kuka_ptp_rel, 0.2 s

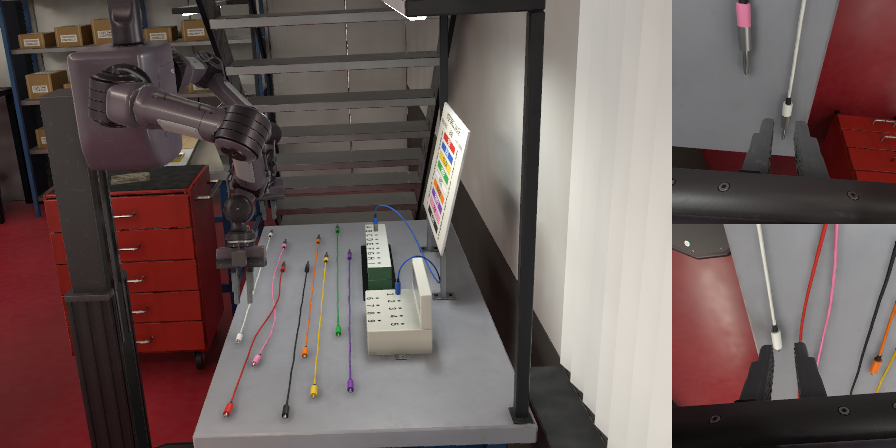R joints 80 24 -126 113 -75 -24 93, 293 -176 937, 0 -30 -95, 100 -1 0, 19. L joints 67 83 -110 110 -57 -33 25, 294 458 936, 0 30 -95, -100 -1 0, 19. Torso joints 918. Base. Camera 549 -1727 1630, -2 95 -32, 100 0 -5

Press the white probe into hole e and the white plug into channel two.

R: PTP_REL {A1 -1.51, A2 -6.85, A3 -3.61, A4 -4.40, A5 -1.57, A6 1.34, A7 4.01}
L: PTP_REL {A1 -2.08, A2 -3.89, A3 -1.81, A4 -1.89, A5 0.26, A6 -5.63, A7 2.95}
SET_torso({t1 1.0})
